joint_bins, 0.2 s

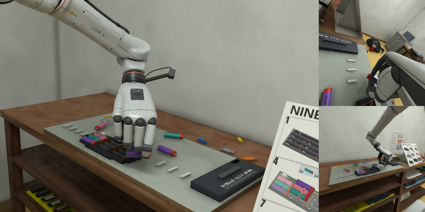R joints 3 18 102 -62 104 104, 507 -146 59, -1 -1 -100, -66 -75 2, 2, tips 25 49 154, 26 82 157, 9 62 94, -14 58 84, -30 58 76. Torso joints 372. Base. Camera -110 -701 437, 74 61 -28, 64 -76 5

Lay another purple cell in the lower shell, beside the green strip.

122 142 102 135 166 145 0 128 128 128 128 128 128 128 128 126 127 128 127 128 129 126 128 128 128 128
